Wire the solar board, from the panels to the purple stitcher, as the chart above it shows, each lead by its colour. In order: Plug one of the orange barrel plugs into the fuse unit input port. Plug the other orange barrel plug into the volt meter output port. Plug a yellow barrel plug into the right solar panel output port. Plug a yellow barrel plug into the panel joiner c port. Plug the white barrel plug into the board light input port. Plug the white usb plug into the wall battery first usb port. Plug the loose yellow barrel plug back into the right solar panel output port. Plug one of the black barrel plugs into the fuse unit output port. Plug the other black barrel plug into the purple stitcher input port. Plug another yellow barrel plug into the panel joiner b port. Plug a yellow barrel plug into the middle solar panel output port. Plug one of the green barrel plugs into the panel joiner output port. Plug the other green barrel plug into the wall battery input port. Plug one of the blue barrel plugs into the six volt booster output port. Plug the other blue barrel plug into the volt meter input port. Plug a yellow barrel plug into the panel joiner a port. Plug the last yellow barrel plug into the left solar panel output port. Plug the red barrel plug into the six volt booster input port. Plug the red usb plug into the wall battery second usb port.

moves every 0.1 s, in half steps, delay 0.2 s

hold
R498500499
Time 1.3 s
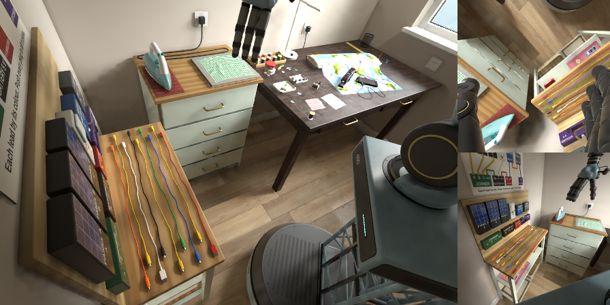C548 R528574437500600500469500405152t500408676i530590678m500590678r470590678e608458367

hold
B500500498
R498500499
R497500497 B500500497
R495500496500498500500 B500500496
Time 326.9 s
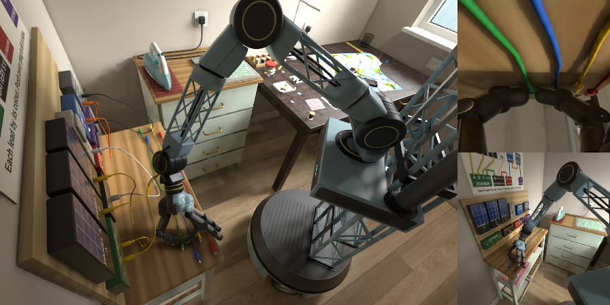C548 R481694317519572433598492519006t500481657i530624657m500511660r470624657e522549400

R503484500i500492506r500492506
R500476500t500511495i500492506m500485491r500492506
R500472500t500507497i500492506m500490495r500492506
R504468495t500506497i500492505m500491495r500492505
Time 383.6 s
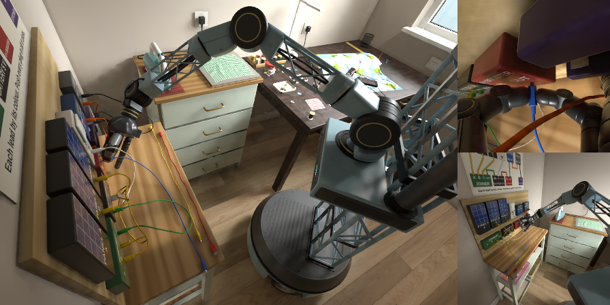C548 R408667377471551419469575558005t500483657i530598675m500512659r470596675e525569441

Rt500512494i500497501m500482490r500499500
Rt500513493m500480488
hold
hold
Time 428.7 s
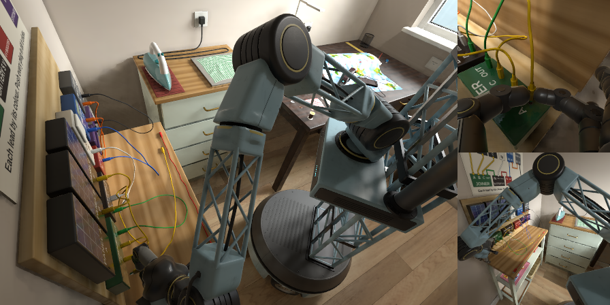C548 R461665289437569536536567435004t500483658i530594676m500510661r470594677e527548354

R494498495
R491498495
R491500495499500502500
R493500496
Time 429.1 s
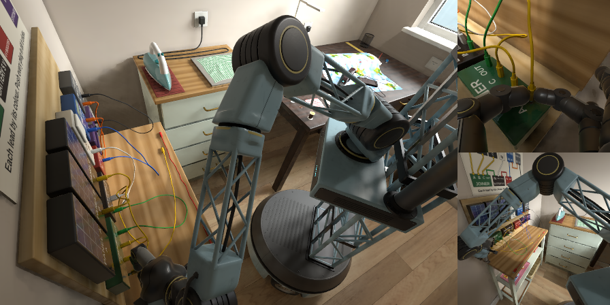C548 R459665288437569536536567435004t500483658i530594676m500510661r470594677e526549354

R495500496i500501500m500488493r500500499
R495500496t500509495m500486491
Rt500510494m500484490
Rt500512493m500482488r500501500
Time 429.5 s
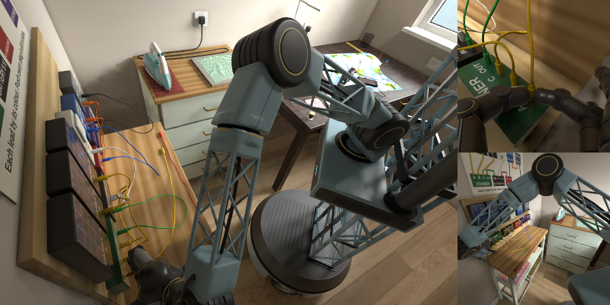C548 R458665287437569536535567435004t500483658i530594676m500510661r470594677e526549353

Rt500513492m500480486
Rt500514491m500478485
Rt500513492i500499500m500480487
R497500500t500511493m500482488r500499500
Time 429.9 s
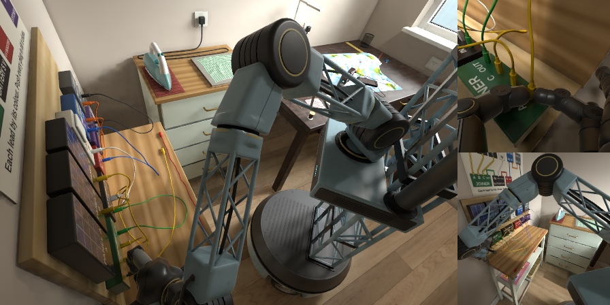C548 R458665287436568536535567435003t500483658i530595676m500510661r470595676e526550353

Rt500513492m500480487e495506506
Rt500514491m500478485
Rr500501500
hold
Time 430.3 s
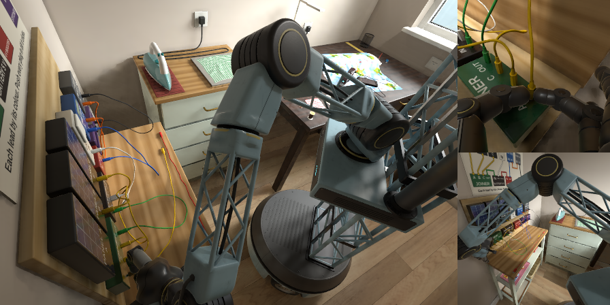C548 R458665287436568536535567435003t500483659i530594676m500510661r470594676e526550353

Ri500501500
Rt500508495m500487492
R500500500t500501500i500499500m500498500r500499500
R500500500499498502500t500499500i500499500m500501500
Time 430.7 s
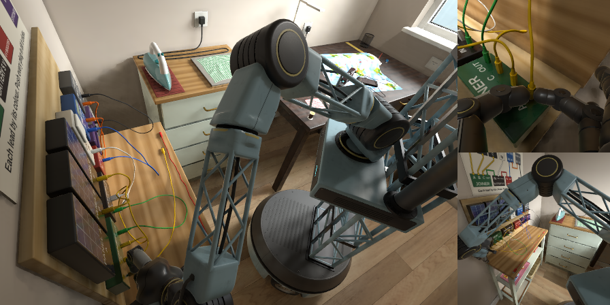C548 R458665287436568536535567435004t500483659i530595676m500510661r470595676e526550354

R500502503497496503500
R499502504496494507500t500498500m500502500
R498504506494488513500t500498500m500502500
R499506507491484516500t500495500m500505500
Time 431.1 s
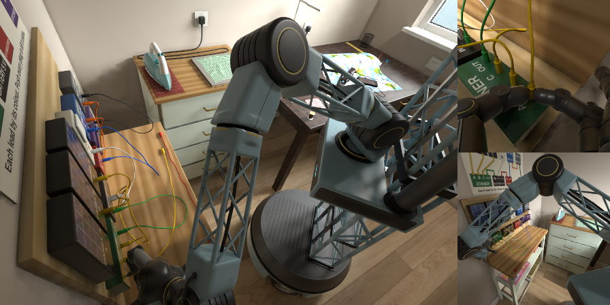C548 R457665287435568534535567434005t500482659i530594676m500510661r470594676e526550354

R501506508491484516500t500493499i500514493m500509499r500514493
R499506507491486513500t500495499i500517491r500520489
R500504503494488510500t500498499i500521488
R500502503496492507500t500501500i500515490m500502500r500516489
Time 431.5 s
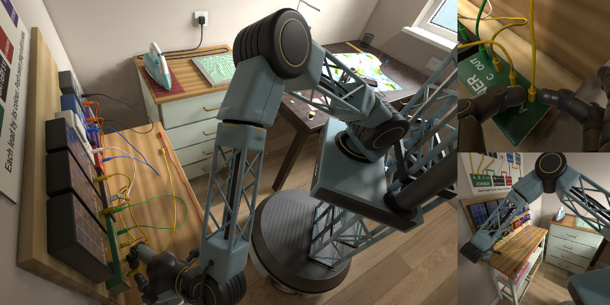C548 R457666288423561521535567434019t500476658i530604671m500518660r470605671e527546358

R502500501t500502500i500512491r500512491
Rt500502500i500509493r500510492
Ri500506495
hold
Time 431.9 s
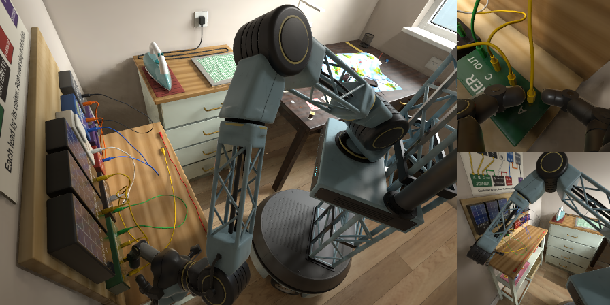C548 R457666288421558517535567434019t500477658i530621660m500520660r470621660e527546359

Rt500503500i500501499m500497500r500502499
Rt500505500i500501499m500495500
Rm500495500
Rt500504500m500495500
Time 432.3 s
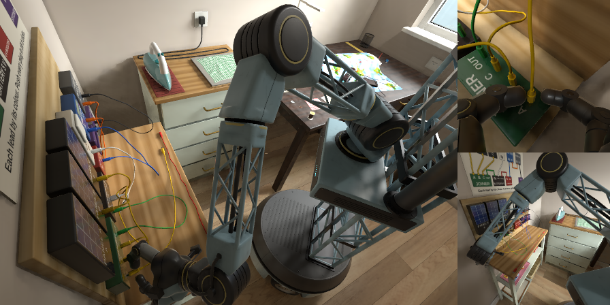C548 R457666288421558517535567434015t500479658i530624657m500518660r470625657e527546359

Rt500498500m500495500
Rm500495500
Rt500503498i500498502m500494496r500498502
R497498500t500510495i500494505m500488492r500494505
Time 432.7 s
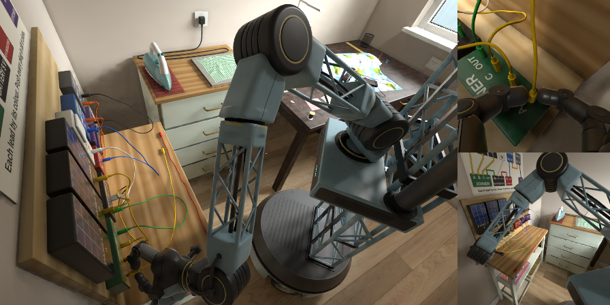C548 R457666288421558517535567434009t500480658i530624657m500513661r470625657e527546359

R494498500t500515492i500493506m500482487r500493506
R493500499i500492506m500483489r500493506
R490500496t500513493i500492506m500481489r500492506
R488500495i500492506r500492506
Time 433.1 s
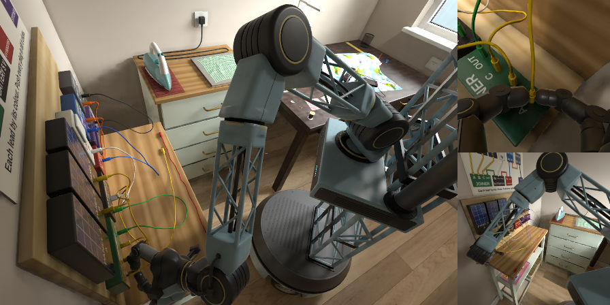C548 R456666289421558517535567434005t500483657i530619662m500511659r470619662e527546359

R487500494t500512494i500492505r500492506
R486502495i500492505r500492505
R486502495i500492505r500494504
Ri500492505r500497502
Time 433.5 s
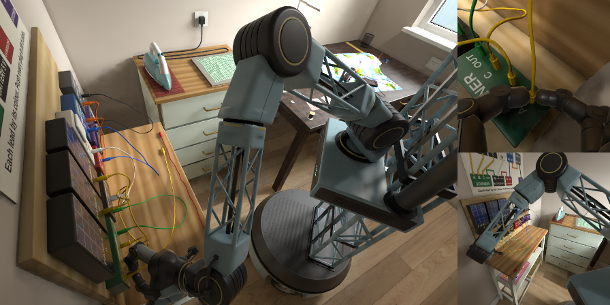C548 R455666288421558517535567434005t500483656i530608669m500511658r470609669e526546358

R490500496i500492505r500497502
R496500499i500494503r500498501
R500498500
R503498500
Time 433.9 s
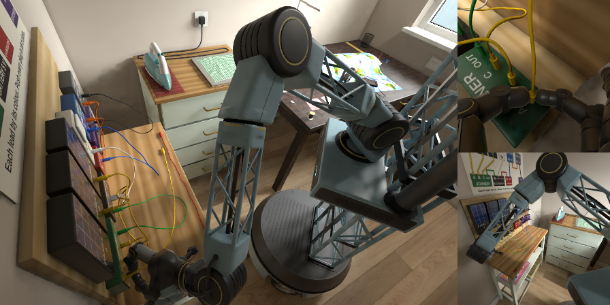C548 R455666288421558517535567434005t500483656i530599675m500511659r470604672e527546358

Ri500497501m500481488r500498501
R502500501
hold
Rr500498501
hold
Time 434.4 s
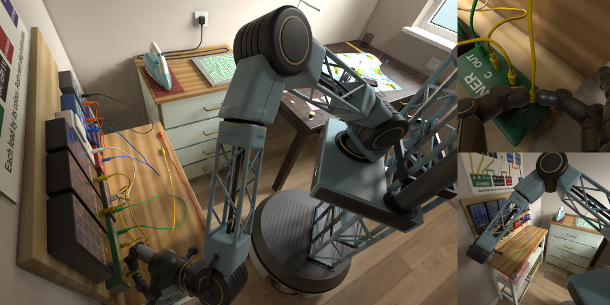C548 R455666288421558517535567434005t500483657i530595676m500511659r470603673e527546358

Rt500507497m500489494r500499500
Rt500501500m500498500r500501500
Rt500499500m500500501
Rm500500499
Rt500499499m500500499
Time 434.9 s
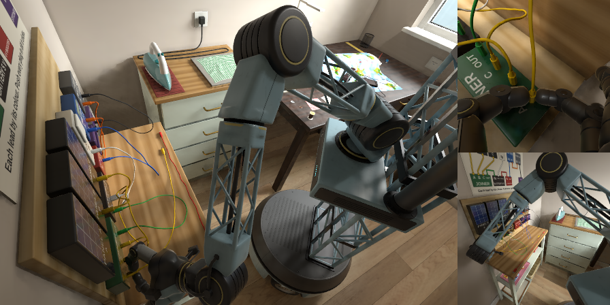C548 R456666288421558517535567434007t500482657i530595676m500512660r470602673e527546358

Rt500499499m500501499
Rt500496499m500504499
Rt500494500i500515492m500508500r500511493
Ri500517491r500512492
Rt500499501i500520488m500504501r500510493
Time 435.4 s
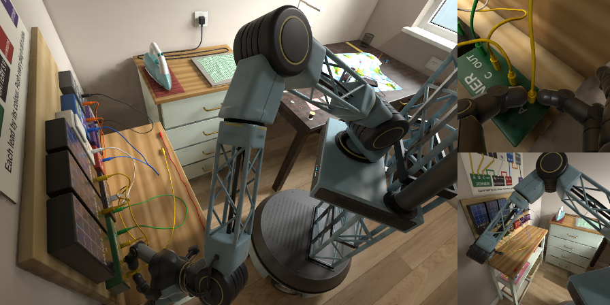C548 R456666288421558517535567434013t500479657i530595676m500515659r470603674e527546358

R500498500t500501501i500516489r500512490
Ri500512490
R503498500i500508493r500510492e498502506
R507498504
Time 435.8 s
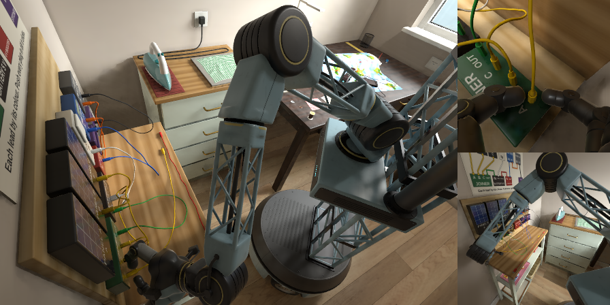C548 R455666288421558517535567434021t500477658i530621660m500521660r470616665e527546358

R518496510i500503497r500508492
R531494513r500504496
R541490520i500503497r500504497
R547486525i500503497r500503497
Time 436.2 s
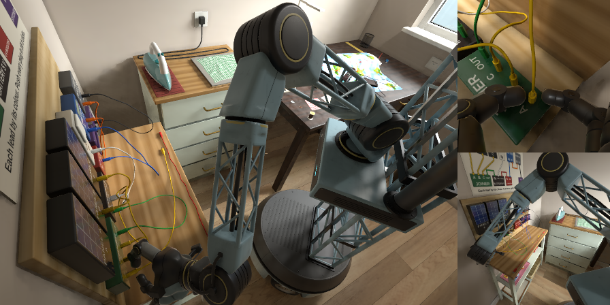C548 R458666289421558517535567434020t500477658i530619662m500521660r470622660e527545359

R552482532i500503497r500504496e515468519
R554478536498500499500i500503497r500502498e517464526
R555476543497502497500i500503497r500501499e522458532
R556472549494502495500i500504496
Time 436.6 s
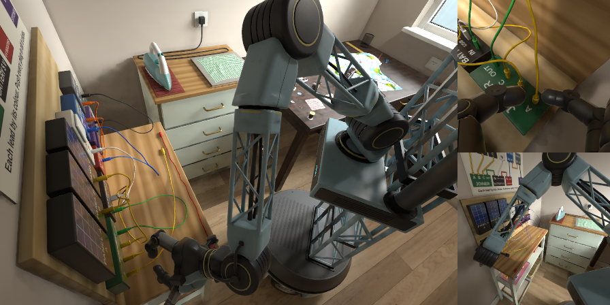C548 R469662295420558516535567434020t500477658i530617664m500521660r470624657e530539362

R548474545494500495500
R534480535494500495500i500506495
R518490521
R508496509498502499500
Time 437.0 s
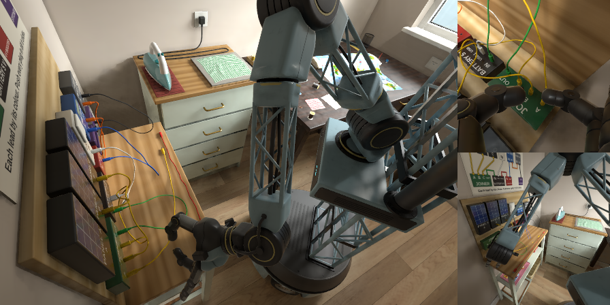C548 R480657304422561514537563431020t500477658i530615665m500521660r470625657e536529370

Ri500505496
Ri500505496
Ri500505496
R500500506i500504496
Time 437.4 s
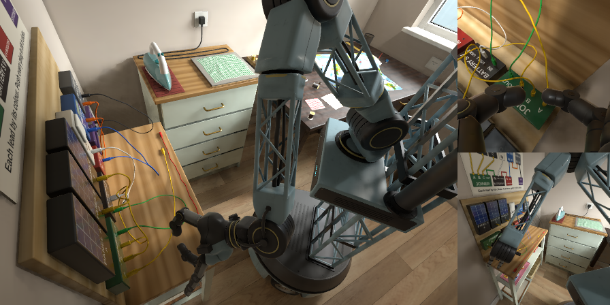C548 R481656306423562513537561430020t500477658i530619662m500521660r470625657e538526373

R504500514497504500500i500503497
R508498531493510499500
R512496550490514496500e508486539
R516494570486518495500e514478554
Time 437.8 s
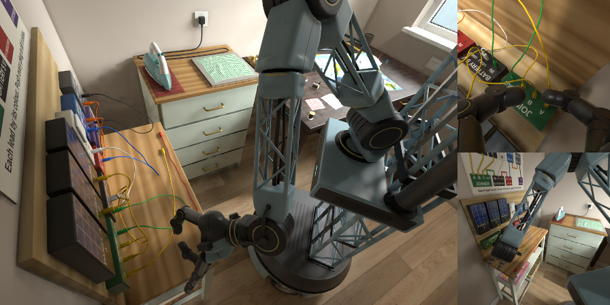C548 R482656309423563515535559428020t500477658i530624657m500521660r470625657e539525375

R520494589481524494500e523472562
R521494598480528496500e529468567
R518496601480532496500e530472566
R508500600480532496500e530476563
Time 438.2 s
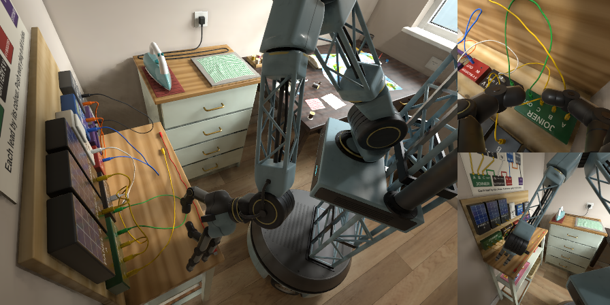C548 R486655327428567518523548415020t500477658i530625657m500521660r470625657e543519388

R499502595481532497500e527482561
R492504591483534496500e522488557
R485506588483534496500e516494554
R478508587483534498500
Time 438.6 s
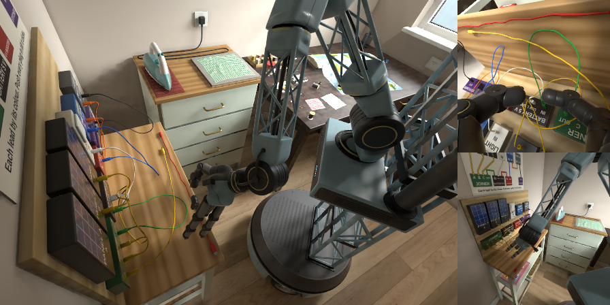C548 R487655346434571524505536407020t500477658i530625657m500521660r470625657e548516398

R476510585483534498500
R476510585484534500500
R477510584486534501500
R476510585486536501500e506508548
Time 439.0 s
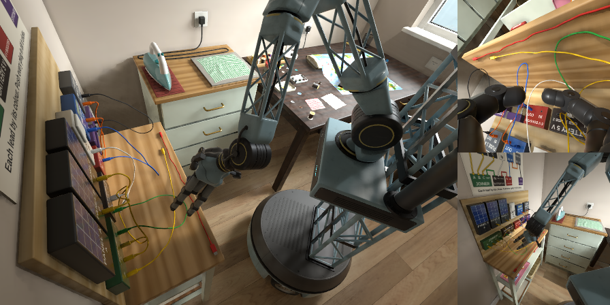C548 R483657365442576530481523405020t500477658i530625657m500521660r470625657e551515410

R476510585486536501500e506510548
R478510587487536502500e507510543
R476508585489536504500e506510539
R476508582490536502500e504512538
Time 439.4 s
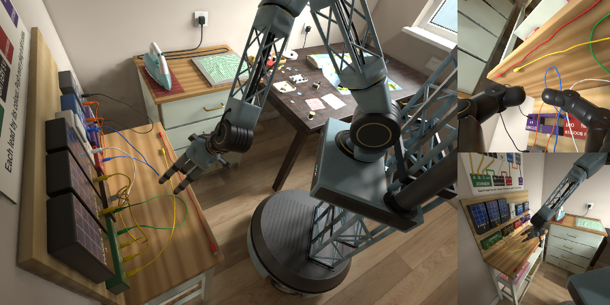C548 R478660386451579537453512412020t500477658i530625657m500521660r470625657e553517422

R475510584490536502500
R473512583490536505500
R468514576492536506500
R462518568492536506500
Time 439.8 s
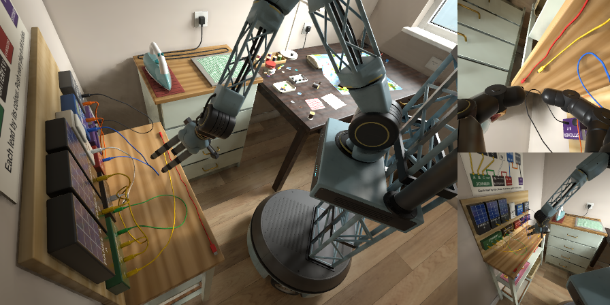C548 R472662404460581543431504428020t500477658i530625657m500521660r470625657e554520430

R456522560495536506500e472540526
R452526549495534506500
R450534536496532507500
R447540518498528506500
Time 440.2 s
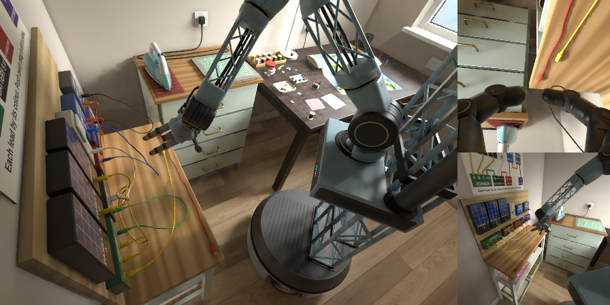C548 R464667418469582548414497449020t500477658i530625657m500521660r470625657e548528435

R448546499498522506500
R452546488499516504500e448558489
R460542479500510503500e454554486
R469536478500504503500e463542484
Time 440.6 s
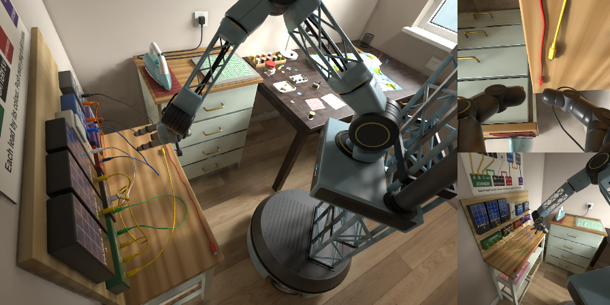C548 R453677420475582551406493466020t500477658i530625657m500521660r470625657e537540434

R480524483500502503500e476526487
R489512491
R495506496
hold
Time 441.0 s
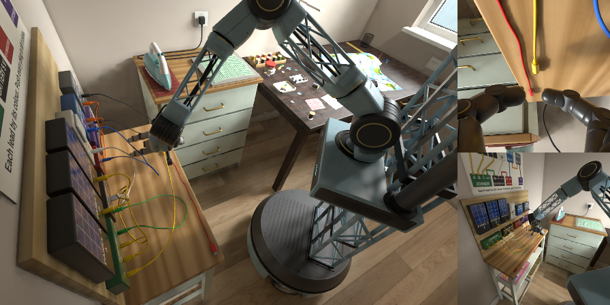C548 R448682416476582552405492469020t500477658i530625657m500521660r470625657e531547432

hold
hold
hold
R497508500
R494518500
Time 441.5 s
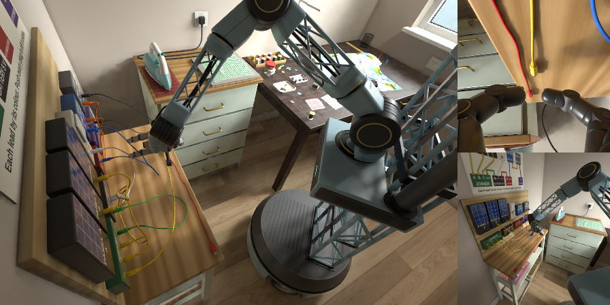C548 R448683416475582552406492468020t500477658i530625657m500521660r470625657e531547431

R490530502
R489534504500498500500
R492532503
R494524500e489522504
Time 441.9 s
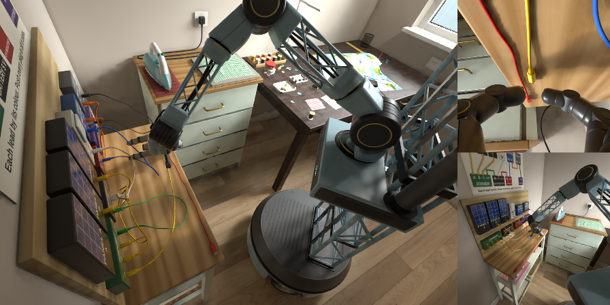C548 R446688416475582552406492468020t500477658i530625657m500521660r470625657e528551431

R490512496
R484504494
R481500491
R485500493
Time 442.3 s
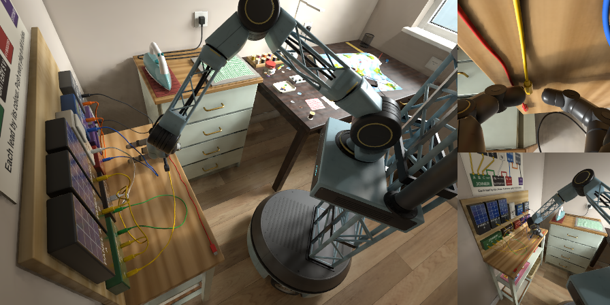C548 R444692416475582552406492468020t500477658i530625657m500521660r470625657e527554431

R494504498
R506506502
R507508504
R503506503
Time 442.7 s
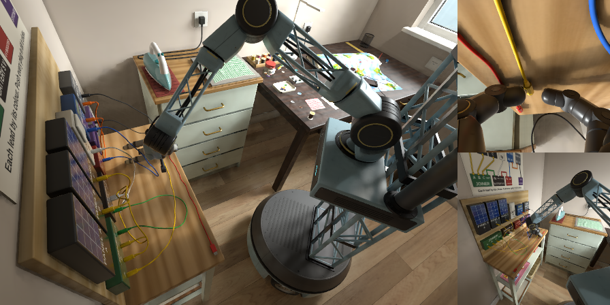C548 R442693415475582552406492468020t500477658i530625657m500521660r470625657e525556430

R500504500
hold
hold
R503504500t500501500m500499500
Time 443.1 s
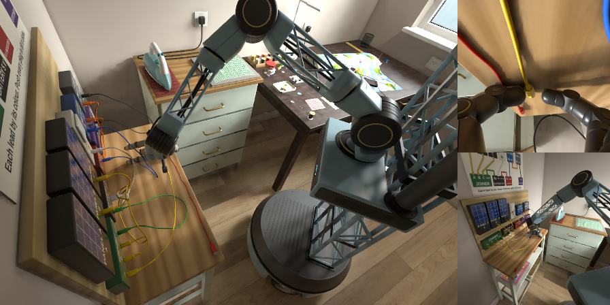C548 R442693415475582552406492467020t500477658i530625657m500521660r470625657e525556430

R504506501t500505500m500495500
R504508501
R503510500m500495500
Rt500503501m500495500
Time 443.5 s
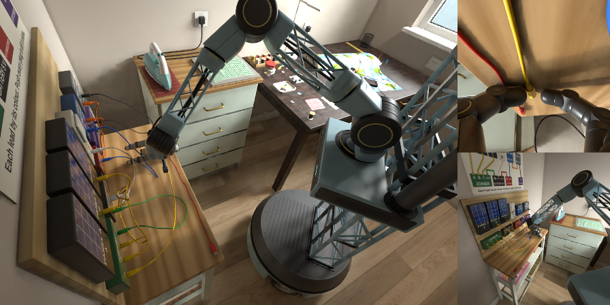C548 R443694416475582552406492467014t500480657i530626656m500517660r470625657e525556430

Rm500495500
Rt500502501m500495500
Rt500503501m500495500
R498504499t500501500i500498502m500496498r500499501
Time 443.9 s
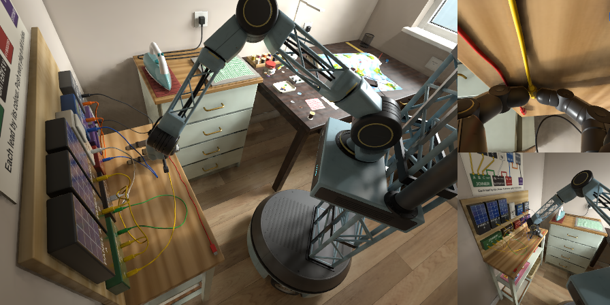C548 R443694416475582552406492467007t500482657i530626656m500513660r470625657e526556430

R498498499t500507497i500493506m500488493r500494505
R500492500t500512494i500493506m500480487r500493506
R500484500t500513493i500493506m500479486r500492506
R503478503t500514492i500492506r500492506e509488505
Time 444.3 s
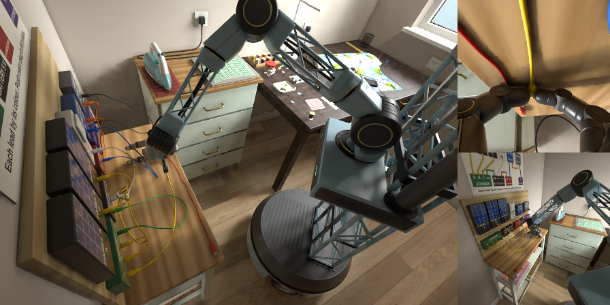C548 R443693415475582552406492467005t500483658i530622659m500511660r470620660e526555430

R505476504t500511494i500492506m500483490r500492506e510486506
R509472505t500507496i500492506m500488493r500492505e513480506
R510470506i500492505m500489494r500492505e516474506
R512470508i500492505r500492505e517474504
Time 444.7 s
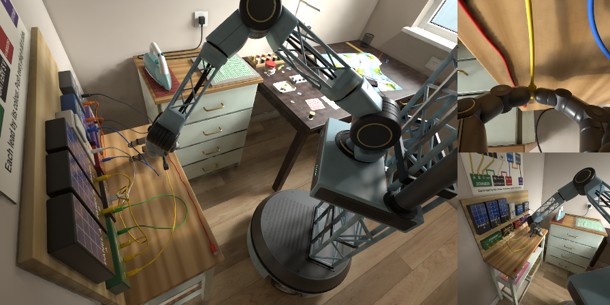C548 R444689416475582552406492467004t500483658i530614665m500511661r470612666e527553431

R512476505i500492505r500492505e513480503
R506486502i500492505r500492505e507490501
Ri500492505r500491504e501498498
hold
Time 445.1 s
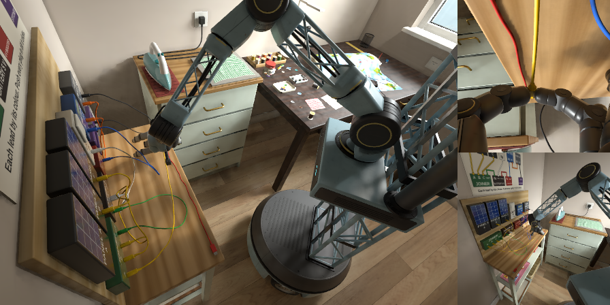C548 R446683417475582552406492467004t500483658i530605671m500511661r470603672e531548432

hold
hold
hold
hold
